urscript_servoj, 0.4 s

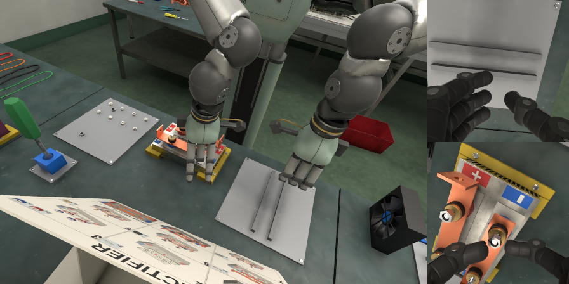R joints 102 -14 -124 58 -75 37 128, 543 38 83, -18 -12 -98, 84 49 -22, 15, tips 0 -19 129, 23 91 139, 0 14 130, -23 90 139. L joints 111 47 -118 104 -74 11 148, 525 282 119, 0 -1 -100, -100 -5 0, 13, tips 0 16 145, 23 -15 146, 0 -15 147, -23 -15 147. Torso joints 725. Base. Camera 903 200 517, -66 -23 -72, -44 89 12
servoj([1.7866, -0.2393, -2.1726, 1.0100, -1.3086, 0.6476, 2.2328]) # right
rq_move(225) # right
set_thumb([0.000, -0.019, 0.129]) # right
set_index([0.023, 0.091, 0.139]) # right
set_middle([0.000, 0.014, 0.130]) # right
set_ring([-0.023, 0.090, 0.139]) # right
servoj([1.9343, 0.8164, -2.0569, 1.8107, -1.2967, 0.1908, 2.5769]) # left
rq_move(228) # left
set_thumb([0.000, 0.016, 0.145]) # left
set_index([0.023, -0.015, 0.146]) # left
set_middle([0.000, -0.015, 0.147]) # left
set_ring([-0.023, -0.015, 0.147]) # left
set_torso([0.725])
set_base([0.000, 0.000, 0.0000])

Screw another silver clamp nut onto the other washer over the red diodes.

servoj([1.8851, -0.0907, -2.1512, 1.2562, -1.2472, 0.6044, 2.2271]) # right
rq_move(213) # right
set_thumb([0.000, -0.020, 0.129]) # right
set_index([0.023, 0.103, 0.129]) # right
set_middle([0.000, 0.019, 0.130]) # right
set_ring([-0.023, 0.101, 0.130]) # right
servoj([1.9328, 0.8140, -2.0569, 1.8101, -1.2960, 0.1899, 2.5787]) # left
rq_move(226) # left
set_thumb([0.000, 0.017, 0.145]) # left
set_index([0.023, -0.015, 0.147]) # left
set_base([0.000, 0.000, 0.0001])
